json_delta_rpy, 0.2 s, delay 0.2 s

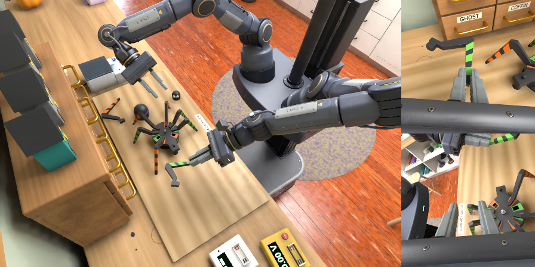R 567 -84 215, -30 77 -56, 91 6 -41, 30. L 585 164 136, 84 -24 -49, -34 -93 -13, 6. Base. Camera 769 497 821, -31 -49 -82, -85 53 0

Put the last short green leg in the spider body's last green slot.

{"right": {"position": {"x": 2.3, "y": 5.4, "z": 3.9}, "rotation": {"roll": 5.4, "pitch": 7.4, "yaw": -6.6}}, "left": {"position": {"x": 1.0, "y": -21.6, "z": 16.1}, "rotation": {"roll": 1.8, "pitch": -1.2, "yaw": -11.4}, "grip": 0.00}}
